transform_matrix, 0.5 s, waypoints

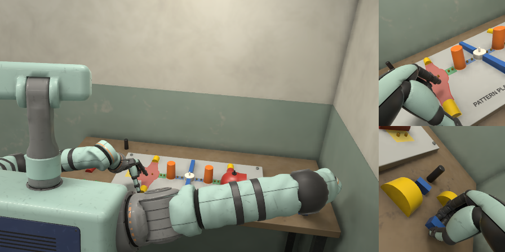R 473 -629 14, 0 -1 -100, 100 -1 0, 10, tips 13 28 104, 18 50 105, 4 50 105. L 469 -90 57, 1 -46 -89, -100 1 -1, 59, tips 13 10 103, 13 -85 105, 5 -37 62. Base. Camera -466 -357 760, 89 11 -45, 14 -99 4
right matrix: 0.006 1.000 0.005 0.473 1.000 -0.006 -0.005 -0.629 -0.005 0.005 -1.000 0.014; gripper: 0.010; thumb: 0.013 0.028 0.104; index: 0.018 0.050 0.105; middle: 0.004 0.050 0.105
left matrix: -0.013 -1.000 0.009 0.469 -0.889 0.008 -0.458 -0.090 0.458 -0.014 -0.889 0.057; gripper: 0.059; thumb: 0.013 0.010 0.103; index: 0.013 -0.085 0.105; middle: 0.005 -0.037 0.062
base: 0.000 0.000 0.000

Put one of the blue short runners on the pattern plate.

right matrix: 0.006 1.000 0.005 0.478 1.000 -0.006 -0.005 -0.614 -0.005 0.005 -1.000 0.055; gripper: 0.000; thumb: 0.014 0.041 0.100; index: 0.017 0.041 0.102; middle: 0.004 0.046 0.103
left matrix: -0.174 -0.983 -0.062 0.490 -0.900 0.185 -0.394 -0.058 0.399 -0.012 -0.917 0.059; gripper: 0.027; thumb: 0.013 -0.013 0.090; index: 0.014 -0.065 0.091
